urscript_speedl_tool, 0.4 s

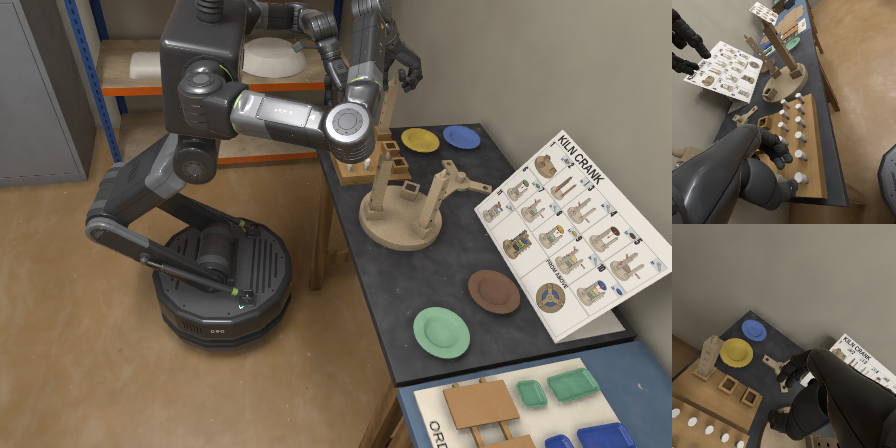R 220 592 1054, 0 100 1, 98 0 21, 38, tips 15 20 124, 24 73 125, 6 74 125, -10 40 66, -22 39 60. L 79 756 1186, 0 100 0, -63 0 78, 20, tips 15 -29 124, 24 -65 125, 6 -64 125, -10 -40 66, -21 -39 59. Base. Camera 1669, 8 73 68, 99 -11 0

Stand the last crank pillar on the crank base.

speedl(in_tool([0.250, 0.092, 0.056, 0.01, -0.02, -0.05]), a=5) # right
rq_move(154) # right
set_thumb([0.000, 0.000, 0.000]) # right
set_index([0.000, 0.000, 0.000]) # right
set_middle([0.000, 0.000, 0.000]) # right
set_ring([0.000, 0.000, 0.000]) # right
set_little([0.000, 0.000, 0.000]) # right
speedl(in_tool([-0.002, 0.002, 0.001, 0.00, 0.00, 0.02]), a=5) # left
rq_move(201) # left
set_thumb([0.000, 0.000, 0.000]) # left
set_index([0.000, 0.000, 0.000]) # left
set_middle([0.000, -0.003, 0.001]) # left
set_ring([0.000, 0.000, 0.000]) # left
set_little([0.000, 0.000, 0.000]) # left
set_base([0.000, 0.000, 0.000])
